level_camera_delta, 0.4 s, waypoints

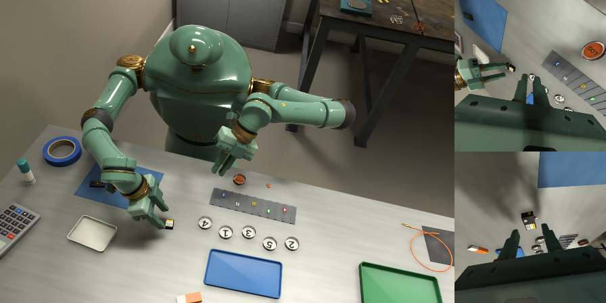R -90 862 534, 46 89 -2, 5 0 100, 46. L 58 788 651, -42 85 -31, 89 45 1, 13. Camera 908, 8 73 68, 99 -10 0

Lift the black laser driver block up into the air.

R514524500500501500500 L500499500500501500500
